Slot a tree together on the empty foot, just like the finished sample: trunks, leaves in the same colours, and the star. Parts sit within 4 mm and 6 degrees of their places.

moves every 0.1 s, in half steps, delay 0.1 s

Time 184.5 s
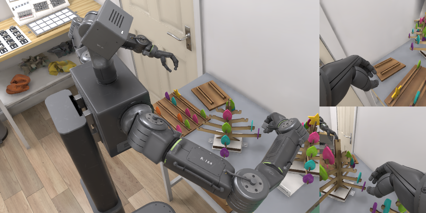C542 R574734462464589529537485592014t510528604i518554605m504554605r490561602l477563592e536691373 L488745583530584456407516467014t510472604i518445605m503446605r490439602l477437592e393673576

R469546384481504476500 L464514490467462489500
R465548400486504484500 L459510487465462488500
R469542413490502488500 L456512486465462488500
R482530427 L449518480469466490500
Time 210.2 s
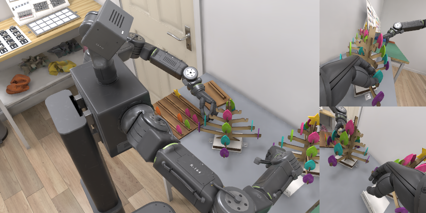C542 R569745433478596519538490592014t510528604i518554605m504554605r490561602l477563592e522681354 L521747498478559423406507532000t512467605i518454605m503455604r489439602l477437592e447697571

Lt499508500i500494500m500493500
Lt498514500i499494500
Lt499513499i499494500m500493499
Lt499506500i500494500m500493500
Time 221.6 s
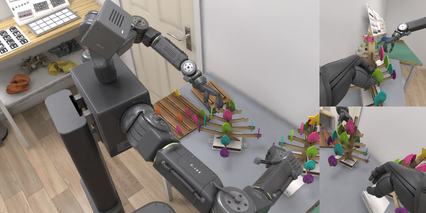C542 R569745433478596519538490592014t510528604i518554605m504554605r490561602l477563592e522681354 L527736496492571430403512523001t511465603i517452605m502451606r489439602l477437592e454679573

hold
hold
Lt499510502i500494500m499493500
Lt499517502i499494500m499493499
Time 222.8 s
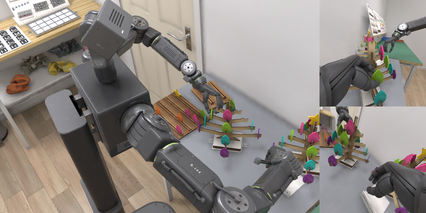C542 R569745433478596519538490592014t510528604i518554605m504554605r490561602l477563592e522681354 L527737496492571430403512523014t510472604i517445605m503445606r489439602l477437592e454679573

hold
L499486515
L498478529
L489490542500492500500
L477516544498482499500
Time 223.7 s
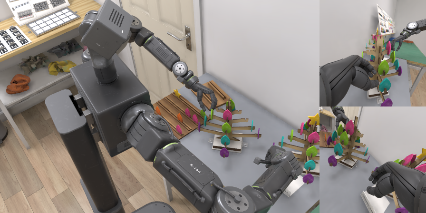C542 R569745434478596519538490592014t510528604i518554605m504554605r490561602l477563592e522681354 L522741504504570429401512507014t510472604i517445605m503445606r489439602l477437592e446679577

L421532517499448502500e475480509
L420524519499448502500e457502513
L419518521500448504500e437528512
L419516521500446504500e421546513
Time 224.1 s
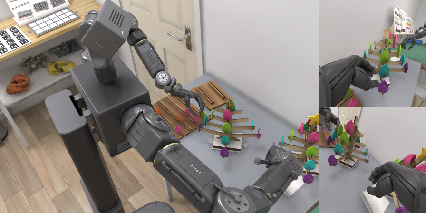C542 R569745433478596519538490592014t510528604i518554605m504554605r490561602l477563592e522681354 L510746506524569432403512478014t510472604i517445605m503445606r489439602l477437592e442675578

Re505496503 L419512521500448504500e414556504
L419512521501448503500e408564499
L415514520503448504500e404564494
L413516524503450504500e403560487
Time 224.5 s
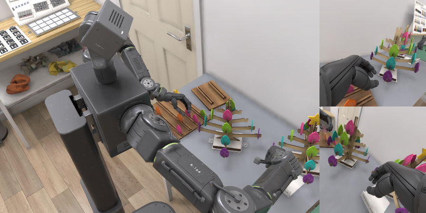C542 R569745434478596519538490592014t510528604i518554605m504554605r490561602l477563592e522680354 L498748510542570441414510451014t510472604i517445605m503445606r489439602l477437592e429683580

L414520525501460503500e404544485
L419522525501472503500e413524485
L434524522e429508489
L449520516e449496493
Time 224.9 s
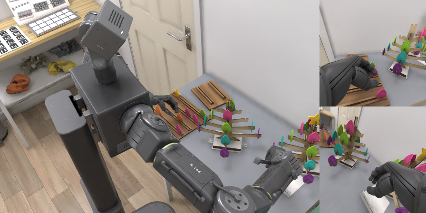C542 R569745434478596519538490592014t510528604i518554605m504554605r490561602l477563592e522680354 L486752514552571452426509433014t510472604i517445605m503445606r489439602l477437592e413691578

L468514510
hold
L492504502
hold
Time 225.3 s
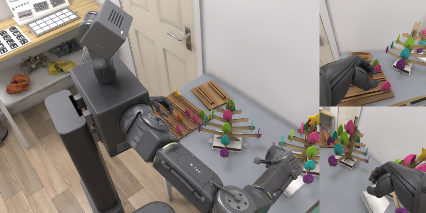C542 R569745434478596519538490592014t510528604i518554605m504554605r490561602l477563592e523680354 L481754515552571453427509432014t510472604i517445605m503445606r489439602l477437592e407691577

hold
hold
L507512490
L518526483
L530542473
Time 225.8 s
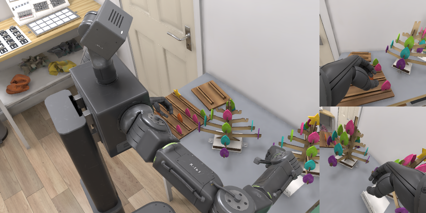C542 R569745434478596519538490592014t510528604i518554605m504554605r490561602l477563592e523680354 L481755515552571453427509432014t510472604i517445605m503445606r489439602l477437592e407691576

L536552467
L533556468
L526556473
L517548480
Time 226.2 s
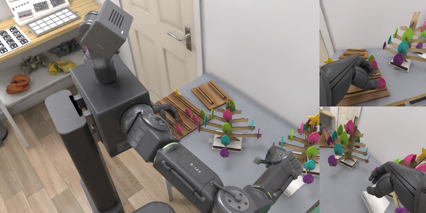C542 R569745434478596519538490592014t510528604i518554605m504554605r490561602l477563592e522680354 L487763510552571453427509432014t510472604i517445605m503445606r489439602l477437592e417699575

L511536488
L506522494
hold
hold
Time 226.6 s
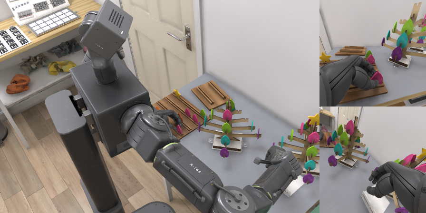C542 R569745434478596519538490592014t510528604i518554605m504554605r490561602l477563592e522680354 L489769508552571453427509432014t510472604i517445605m503445606r489439602l477437592e422705572

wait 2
Lt501493499i500506500m500506500
Lm500507500
Li500506500m500507500
Li500504500
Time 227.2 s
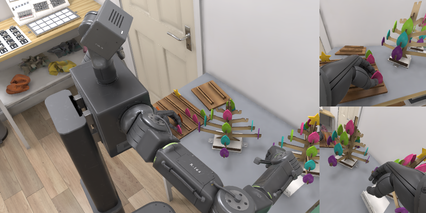C542 R569745434478596519538490592014t510528604i518554605m504554605r490561602l477563592e522680354 L489769508552571453427509432005t511467604i517449605m503450606r489439602l477437592e422705572

Lt500498500
Lt500497500i500503500m501503498
Lt501495499i501503499m501504497
Lt501493498i501504499m501505497
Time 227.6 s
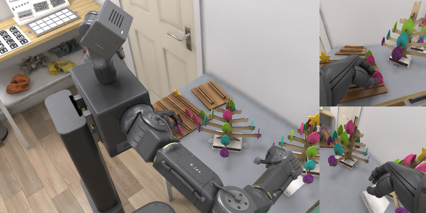C542 R569745434478596519538490592014t510528604i518554605m504554605r490561602l477563592e522680354 L489769508552571453427509432002t511467604i517452606m503452606r489439602l477437592e422705572

Lt502491497i500504499
Lt502490496i499504499
hold
hold
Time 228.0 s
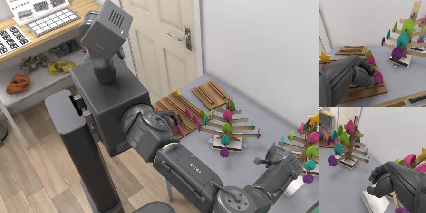C542 R569745434478596519538490592014t510528604i518554605m504554605r490561602l477563592e522680354 L489769508552571453427509432000t512466604i518453606m504453605r489439602l477437592e422705572

L498496499
L498492499
L497486501
L497484501
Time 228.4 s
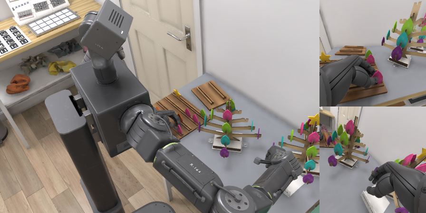C542 R569745434478596519538490592014t510528604i518554605m504554605r490561602l477563592e522680354 L489769508552571453427509432000t512465604i518453606m504453605r489439602l477437592e422705572

L499480502498500499500
L501474503
L510452507
L520430517500502500500e496454520
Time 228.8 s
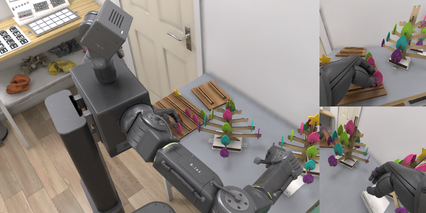C542 R569745434478596519538490592014t510528604i518554605m504554605r490561602l477563592e522680354 L489766508552571453427509432000t512465604i518453606m504453605r489439602l477437592e421704573

L540420530496508500500
L554422542490516497500
L562434542485528494500
L561442534481538492500
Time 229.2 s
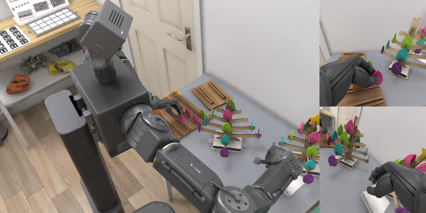C542 R569745433478596519538490592014t510528604i518554605m504554605r490561602l477563592e522680354 L495755512550570450425507435000t512465604i518453606m504453605r489439602l477437592e420695577

L554450522484544492500
L550454513486548493500
L546456504491550495500
L544458498497552496500e538460509
